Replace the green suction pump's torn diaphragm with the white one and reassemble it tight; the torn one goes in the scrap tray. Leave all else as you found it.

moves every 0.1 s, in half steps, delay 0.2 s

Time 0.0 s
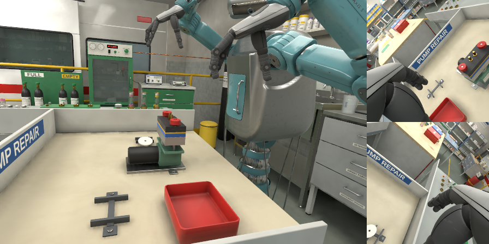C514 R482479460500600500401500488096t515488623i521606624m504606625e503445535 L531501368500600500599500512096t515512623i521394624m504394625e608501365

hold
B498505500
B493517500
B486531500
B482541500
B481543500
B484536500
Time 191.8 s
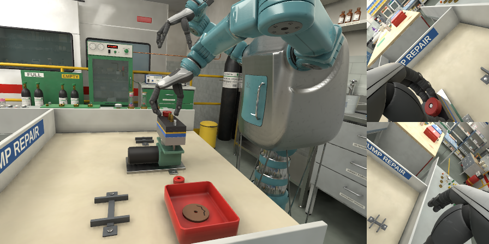C514 R491479467500600500401500488096t515488623i521606624m504606625e515444543 L490533416500600500596500528039t516482625i524428625m507427625e544469357

L501468499
L507464477e525482482
L515472446e549486461
L522482417
L525492401
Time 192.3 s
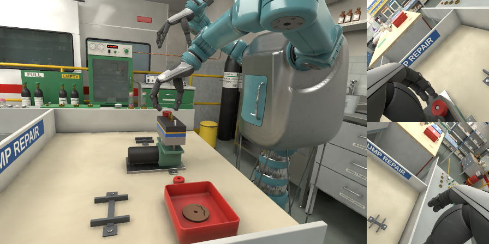C514 R491479468500600500401500488096t515488623i521606624m504606625e515444543 L490528414500600500596500528038t516480625i524427625m507427625e546467355

L528500395
L529506394
L524530406
L521560424
L513586447e538530488
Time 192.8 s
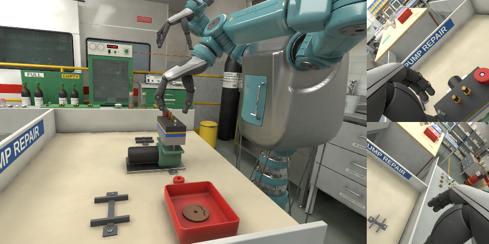C514 R491479467500600500401500488096t515488623i521606624m504606625e515444543 L497526389500600500596500528038t516480625i524427625m507427625e571471340

L508600467e515524495
L505602480e497522500
L505594486
L504574490
L503552494
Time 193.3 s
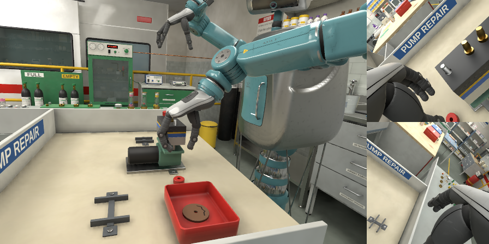C514 R491479467500600500401500488096t515488623i521606624m504606625e515444543 L501548375500600500596500528038t516480625i524427625m507426625e580479337

L500528497
hold
L500500500
hold
L500500500
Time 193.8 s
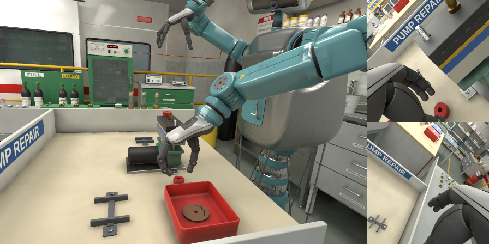C514 R491479467500600500401500488096t515488623i521606624m504606625e515444543 L502560374500600500596500528038t516480625i524427625m507426625e578483338

L500510500
L500522500
L500530500
L500530500
L501520501
L501508501
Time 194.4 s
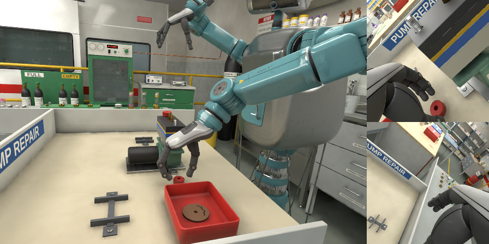C514 R491479467500600500401500488096t515488623i521606624m504606625e515444543 L502564374500600500596500528038t516480625i524427625m507426625e576484338

L500502500
hold
Lt500498499i500501500m500501500
Lt500494499i500505500m500505500
hold
Lt499496500i500505500m500505500
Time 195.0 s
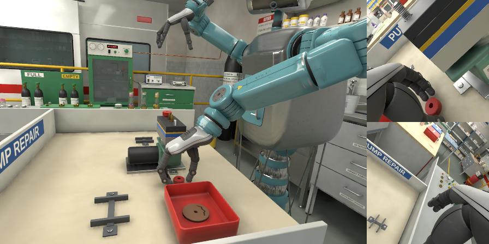C514 R491479467500600500401500488096t515488623i521606624m504606625e515444543 L502567374500600500596500528036t516478624i524427625m507427625e576485339

Lt499497500i500505500m500505500
Li500505500m500505500
Lt500497500i500505500m500505500
Lt500501500i500505500m499500500
Li500505500m500499500
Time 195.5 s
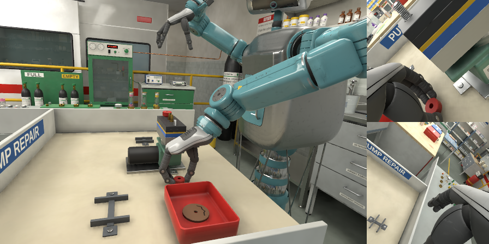C514 R491479467500600500401500488096t515488623i521606624m504606625e515444543 L502567374500600500596500528023t515473624i524435625m507435625e576485339

Lt501496499i499501499m500502499
Lt501490498i499502499m500505499
Lt501491499i499501499m500504499
Lt501493499i499503499
Lt501493499i499504499m500504499
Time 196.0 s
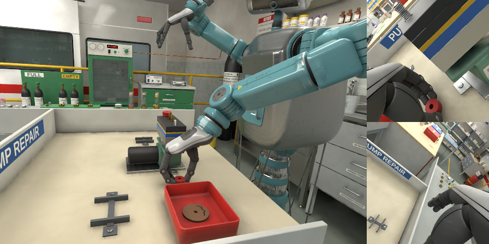C514 R491479467500600500401500488096t515488623i521606624m504606625e515444543 L502567374500600500596500528021t515473624i524437625m507436625e576485339

Lt501492498m500505498
L500486500
L500466500t500492498
L499440504500494500500
L496418510500488500500e506472497
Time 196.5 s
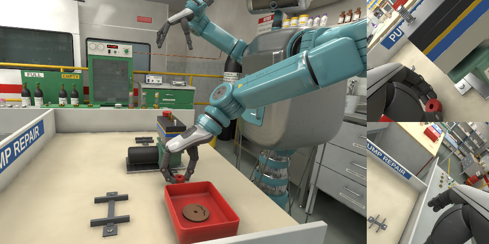C514 R491479467500600500401500488096t515488623i521606624m504606625e515444543 L502565374500600500596500528020t516472624i524437625m507436625e576485338

L495402514500484500500e496466502
L495392517500480500500t500491498
L495392520500476500500t500489497i499505498m499505498
L495398523499472499500t500488497m499506498
L491422527499468499500
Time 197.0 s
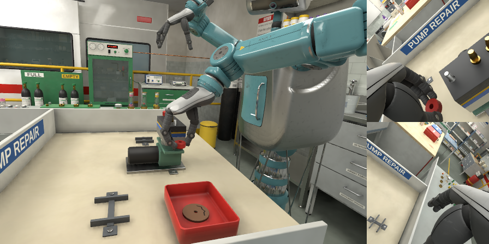C514 R491479467500600500401500488096t515488623i521606624m504606625e515444543 L501538378499600500590500543020t515472624i524438625m507436625e576476338

L490450532500466500500
L490474532500464500500
L490490532500462500500
L491500530500464500500e438480538
L491504527500466500500
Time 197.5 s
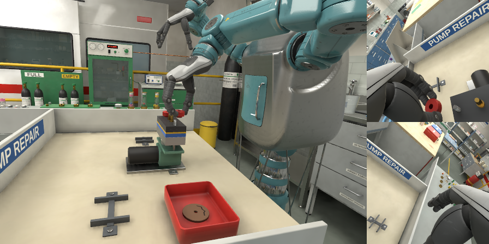C514 R491479467500600500401500488096t515488623i521606624m504606625e515444543 L498525385500600500574500567020t515472624i523438625m506436625e565470343

L494508522500474500500
L496516516500482500500
L499514507
hold
hold
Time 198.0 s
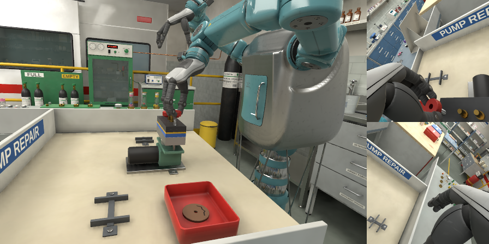C514 R491479467500600500401500488096t515488623i521606624m504606625e515444543 L497527390500600500556500583020t515472624i523438625m506436625e552467351

hold
L497502500
L496506499501498499500
L496508499
L499510499500500500500
L500514500
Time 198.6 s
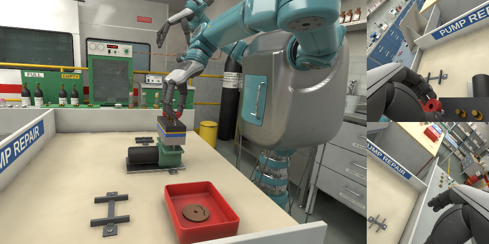C514 R491479467500600500401500488096t515488623i521606624m504606625e515444543 L496528390500600500556500583020t515472624i523438625m506436625e551468351

L501518501500508500500
L501518501499540499500
L500506500500576500500t499488497i500505499e563508455
L501502501500596500500
L501502501500602500500
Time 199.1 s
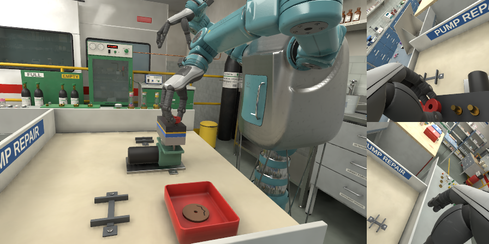C514 R491479467500600500401500488096t515488623i521606624m504606625e515444543 L496532391500600500565500576019t515472624i523439625m506437625e553470350

L501502501500602500500e580514462
L503502500501600501500
L501502499503594500500
L501502499503588500500
L500500500501562501500
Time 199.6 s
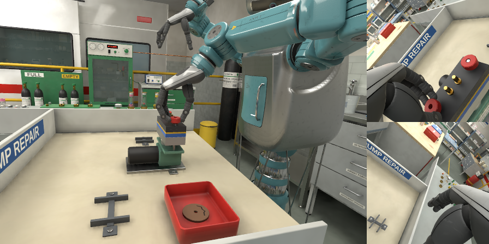C514 R491479467500600500401500488096t515488623i521606624m504606625e515445543 L497532391500600499600499497019t514472624i524439625m506436625e573473339

L500500500501528501500
L500500500500508500500
hold
Lt500489497i499503499
Lt500495499i500502500m500503499
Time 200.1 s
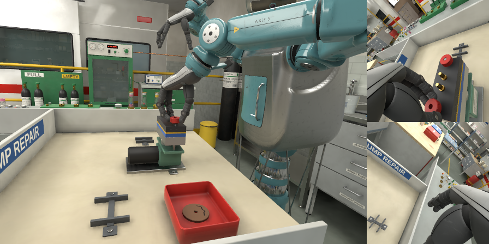C514 R491479467500600500401500488096t515488623i521606624m504606625e515445543 L497531391500600500589500454019t514472624i524439625m506436625e577475338

Lt500501500i501500500m500499500
Li500499500
Lt500501500i500498500m500498500
Lt500502500i499497500m500498500
Lt500503500i500496500m500497500
Lt500506500i500492500m500494500
Lt500504500i500493500
hold
Lt501501500
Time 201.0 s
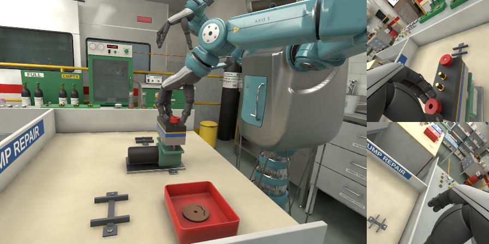C514 R491479467500600500401500488096t515488623i521606624m504606625e515445543 L497531391500600500589500454029t514476624i524433625m506431625e577475338

L500502500500480500500
L500502500499446499500
Re499500501 L501502501500422500500e482506505
L500500500500408500500
L494498503501408501500
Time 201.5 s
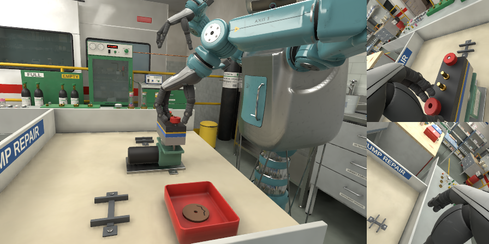C514 R491479467500600500401500488096t515488623i521606624m504606625e515445543 L497532391501600500595499470036t515479624i524428625m506428625e576475338

L478496518500442503500
L462498527
L451498512500496500500
L456500495
L491500492
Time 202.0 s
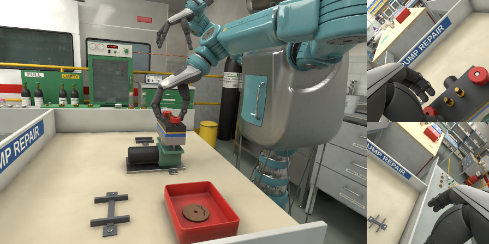C514 R491479467500600500401500488096t515488623i521606624m504606625e515445543 L491531394500600500596500528036t515479624i524428625m506428625e561474344

L527500495
L538500486
L531502472
L515502460499500499500t495502500
L498502455t492500500
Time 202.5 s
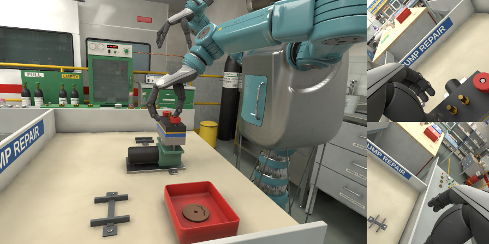C514 R491479468500600500401500488096t515488623i521606624m504606625e515445543 L493531392499600501596500528035t520478624i524428625m506428625e566475342

L477502466t491496500
L464502483t494492499
L464500507t498492499
L470500527t501493499
L487500537t504496500
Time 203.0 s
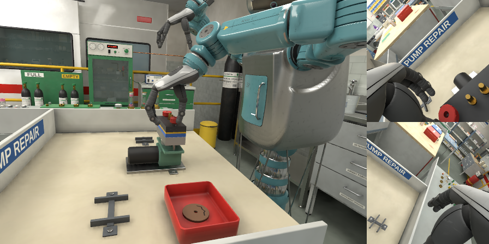C514 R491479467500600500401500488096t515488623i521606624m504606625e515445543 L489532384500600500596500528038t510481624i524428625m506428625e566476342

L505500539t507498501e479488511
L525502531t507502501e493494505
L536502517t506506501e512498492
L539504493t503509502
L533504473t500511502
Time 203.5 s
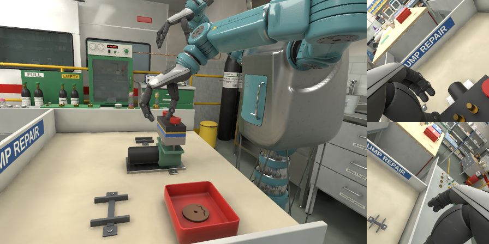C514 R491479467500600500401500488096t515488623i521606624m504606625e515445543 L488531392500600500596500528027t514470623i524428625m506428625e561474344

L518504460t496511501
L498504455t491508501
L477504463t490502500
L465502482t492495499
L465502506t495491499
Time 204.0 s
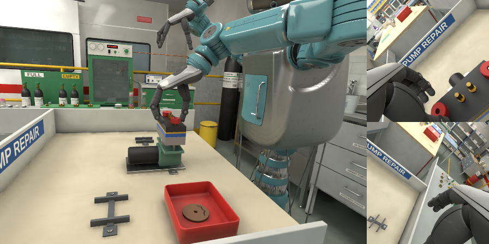C514 R491479467500600500401500488096t515488623i521606624m504606625e515444543 L493532386500600500596500528045t518488625i524428625m506428625e569475341

L471500525t499490499
L485500537t504490499
L502500542t510492500
L524500536t512498501
L538502518t510504502
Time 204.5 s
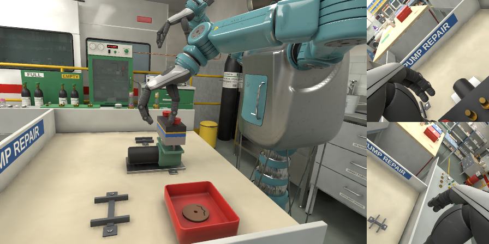C514 R491479467500600500401500488096t515488623i521606624m504606625e515444543 L486532388500600500596500528034t505477623i524428625m506428625e563475343

L539504493t506508502
L531504475t502510502
L517504461t497511502
L499504456t493509501
L481506461t492504501e508498497
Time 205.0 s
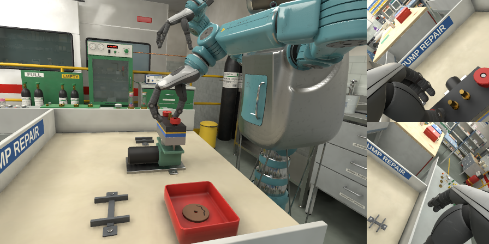C514 R491479468500600500401500488096t515488623i521606624m504606625e515444543 L493532391500600500596500528030t525473624i524428625m506428625e565476342

L466504477t491496500e492490503
L460502502t490489499
L467500524t494484499
L483500539t501482499
L502498542t508487500
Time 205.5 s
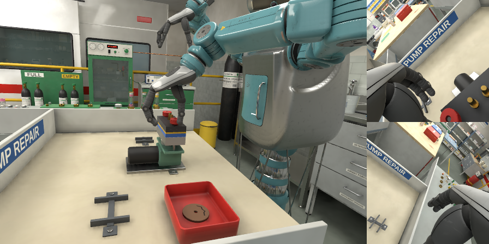C514 R491479467500600500401500488096t515488623i521606624m504606625e515444543 L488532385500600500596500528045t509488624i524428625m506428625e564475343

L520498537t514491500
L534500523t514501501
L539504495t510507502
L534504474t506512503
L520504461t500515503
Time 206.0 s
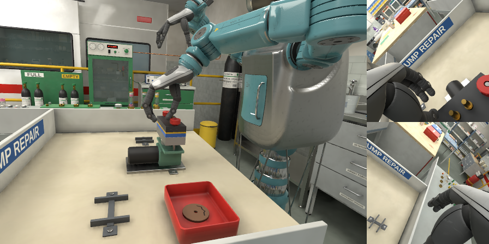C514 R491479468500600500401500488096t515488623i521606624m504606625e515444543 L489532393500600500596500528022t515465621i524428625m506428625e562475344

L502506456t494517503
L484506461t487517503
L475508471t480515503
L473510488t475510502
L476512505t473504501
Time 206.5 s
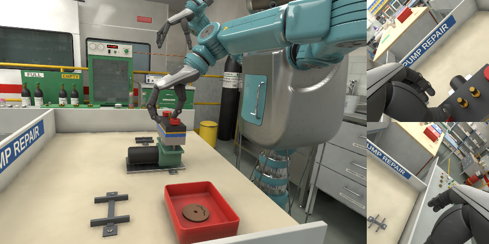C514 R491479468500600500401500488096t515488623i521606624m504606625e515444543 L491531387499600501596500528034t536478623i524428625m506428625e567476341

L491512519t472499500e476492511
L508510524t476494499
L525508517t479492498
L536508506t484494498
L540506485t487497498
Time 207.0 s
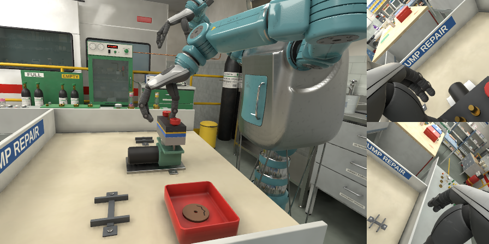C514 R491479468500600500401500488096t515488623i521606624m504606625e515445543 L487532392500600501596500529043t517486625i524428625m506428625e561474345

L535506467
L518506451t487502498
L495504449t490497498
L477502468t501497500
L468500490t510499502
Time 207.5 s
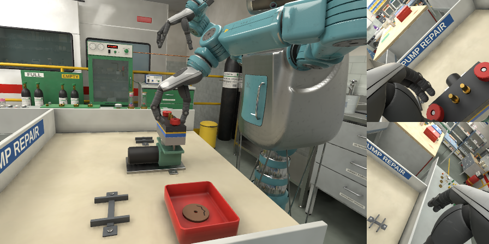C514 R491479467500600500401500487096t515488623i521606624m504606625e515445543 L494532387500600500596500529037t503480623i524428625m506428625e569476341

L466500510t512500502
L473502524t509500501
L489500536t507500500
L506502541t508501500
L526502534t508505501e494492503
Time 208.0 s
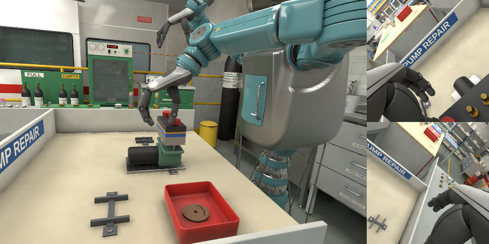C514 R491479467500600500401500488096t515488623i521606624m504606625e515445543 L487533386500600500596500528035t509478624i524428625m506428625e564475343

L539504517t506507501
L551504495t503508501
L550504484500490500500t499508501
L529502486500452500500t498505501
L510502495501412499500t496500500e432492536
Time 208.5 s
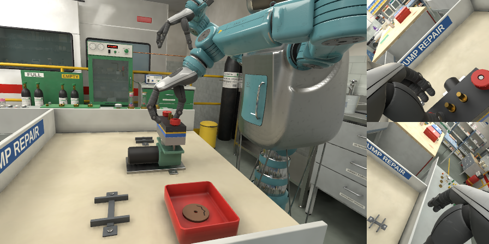C514 R491479467500600500401500488096t515488623i521606624m504606625e515444543 L495533392500600500596500529036t520479624i524428625m506428625e566475342

L499500501500394500500t497498500e406480558
L499498501499400499500t497497500
L500498500497438500500
hold
L500500500
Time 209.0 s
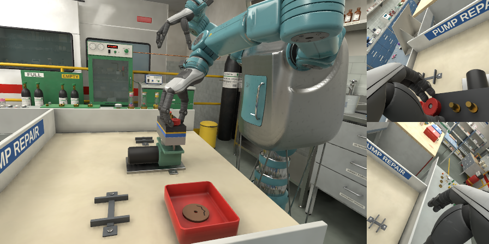C514 R491479468500600500401500488096t515488623i521606624m504606625e515444543 L497533391500600501555499584037t516480625i524428625m506428625e551473351

hold
Lt500496500i500503500m501504500
Lt500494500i500505500m501505500
Lt500494500m500505500
Lt500494500i500505500m500505500
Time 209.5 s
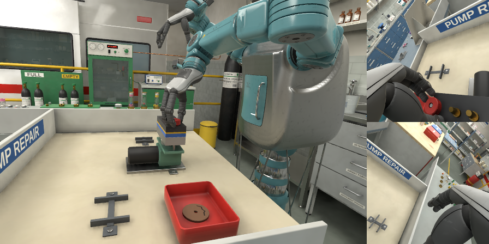C514 R491479467500600500401500488096t515488623i521606624m504606625e515445543 L497533391500600500547500588033t515477625i524430625m506430625e548473353

Lt500495500i500505500m500505500
Lt500499500i500505500m500505500
Li500505500m500501499
Lt501490497i499503499m500504498
Lt502475492i498509497m499510496
Lt504464485i497514494m499516493
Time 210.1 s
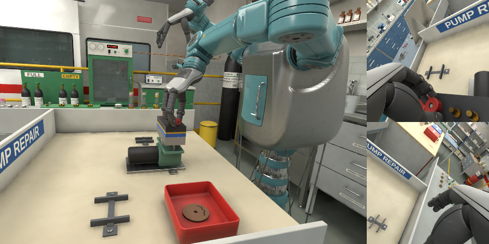C514 R491479467500600500401500488096t515488623i521606624m504606625e515445543 L497533390500600500547500588022t515473625i524437626m507435626e548473353

Lt503468488m499515494
hold
L501500499500504500500m499515493
L501500499501522499500t503468486i498514495m499516493
L501500499501542499500t503465484i498516494m499517492
L501500499500552500500e542498468
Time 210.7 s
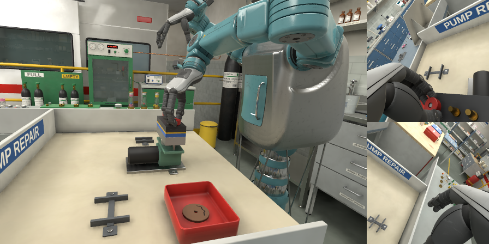C514 R491479467500600500401500488096t515488623i521606624m504606625e515445543 L497533391500600500550500587018t516470625i524437625m506436625e548473353

L500500497500554500500
L500500497500554500500
L500500497501552501500
L500500497501552501500
L499500499500554500500
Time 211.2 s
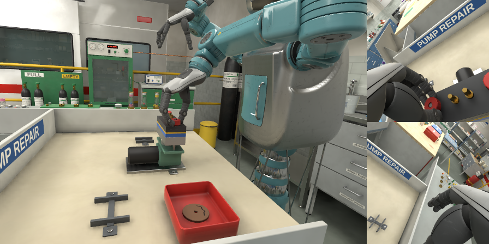C514 R491479467500600500401500488096t515488623i521606624m504606625e515445543 L497533391501600500583500555017t516469624i525438625m505436625e559474346

L499500499500554500500e546500480
L499500499501554501500
L499498499501554501500
L499500499500554500500
L499500499500552500500
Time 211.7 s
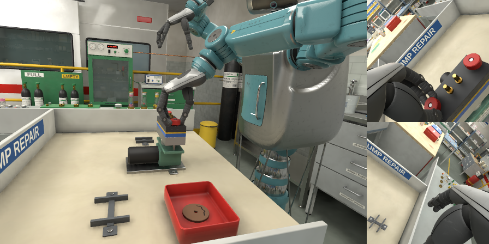C514 R491479467500600500401500488096t515488623i521606624m504606625e515444543 L497533391500600500600500510017t516469624i525438625m505436625e571475340

L499500499501548501500
L499500499501530501500
Lt501466484
hold
hold
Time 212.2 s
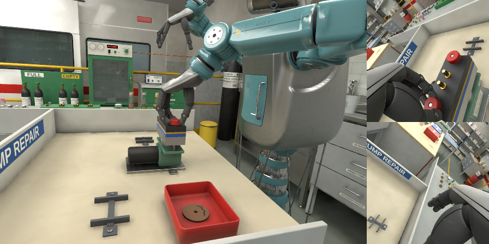C514 R491479467500600500401500488096t515488623i521606624m504606625e515445543 L497533390500600500596500473017t516469624i525438625m505436625e577476338

Lt500475491i497512496m500512495
Lt500492498i499503499m500504499
Lt500501500i500499500m500499500
Lt500501500i501499500
Lt500501500i500498500m500498500
L500500500t500501500i500498500m500498500
Lt500506499i500494500m500494500
Lt499509499i500493500m501493500
Lt499506500i499495500m501495500
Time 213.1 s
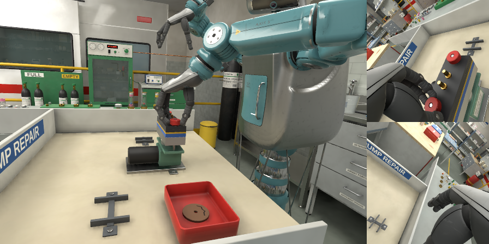C514 R491479467500600500401500488096t515488623i521606624m504606625e515445543 L497533390500600500596500473024t516473625i525434625m505433625e577476338

Lt499502500
L500500500500492500500
L500500500499460499500i500499500
L500500500499426499500e461490513
L499498501499410501500
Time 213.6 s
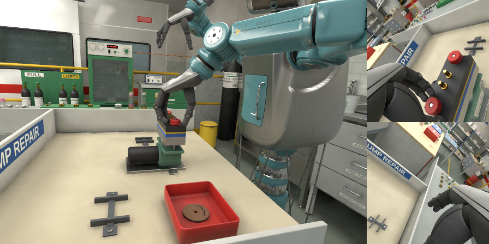C514 R491479467500600500401500488096t515488623i521606624m504606625e515445543 L497533390500600500598500479036t515479624i524428625m506428625e577476338

L497498500499408501500
L497500500500406500500
L500500500500406500500e417486546
L499500501500408500500
L499500501500416500500
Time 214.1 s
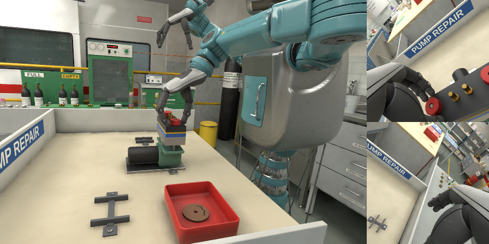C514 R491479467500600500401500488096t515488623i521606624m504606625e515445543 L497533390500600500582500557037t515479624i524427625m506428625e562474344

L500502500499448499500
hold
L500500500500498500500
hold
Lt500497500i500503500m500504500
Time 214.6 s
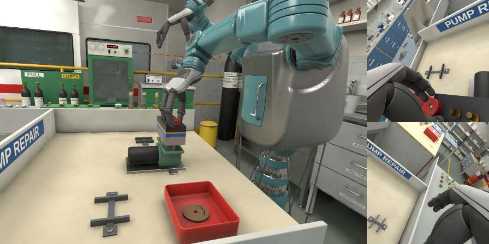C514 R491479467500600500401500488096t515488623i521606624m504606625e515445543 L497533390501600500546500589037t515479624i524427625m506428625e548473353

L500500500t500495500i500505500m500505500
Lm500505500
Lt500496500i500505500m500505500
Lt500497500i500505500m500505500
Lt500501500m500505500
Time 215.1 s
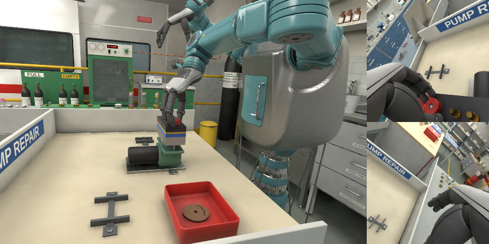C514 R491479467500600500401500488096t515488623i521606624m504606625e515445543 L497533390500600500547500589028t515475624i524432625m506433625e548473353

Li500505500m500505500
Li500505500m500501500
Li500505500
Lt501491499i499503499m500505498
Lt502479494i498509496m500511495
Lt503468489i497514494m499516493
Lt502476492i498512495m499512494
hold
